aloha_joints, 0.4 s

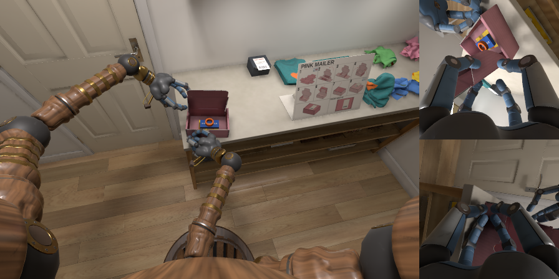R joints 77 -43 -56 106 31 -63 -43, 621 82 856, 67 59 -44, 70 -33 64, 16, tips 0 -18 179, 18 0 179, 0 17 179, -18 0 178. L joints 47 65 -89 78 106 -65 -62, 758 127 984, 0 -69 -72, -12 72 -69, 59, tips 0 39 179, 39 0 179, -2 -39 179, -38 0 179. Torso joints 450. Base. Head 0 58. Camera 105 4 1680, 53 0 -85, 0 -100 0
[0.815, 1.134, -1.556, 1.366, 1.841, -1.137, -1.079, 0.30, 0.000, 0.039, 0.179, 0.039, 0.000, 0.179, -0.002, -0.039, 0.179, -0.038, 0.000, 0.179, 1.348, -0.753, -0.977, 1.846, 0.539, -1.098, -0.752, 0.08, 0.000, -0.018, 0.179, 0.018, 0.000, 0.179, 0.000, 0.017, 0.179, -0.018, 0.000, 0.178, 0.450, 0.000, 0.000, 0.000, -0.001, 1.011]

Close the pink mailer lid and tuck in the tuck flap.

[0.877, 1.084, -1.605, 1.438, 1.794, -1.109, -1.071, 0.30, 0.000, 0.038, 0.179, 0.038, 0.000, 0.179, 0.002, -0.038, 0.180, -0.039, 0.000, 0.179, 1.349, -0.754, -0.979, 1.847, 0.536, -1.100, -0.750, 0.08, 0.000, -0.018, 0.178, 0.018, 0.000, 0.179, 0.000, 0.018, 0.180, -0.018, 0.000, 0.178, 0.449, 0.000, 0.000, 0.000, 0.000, 1.012]
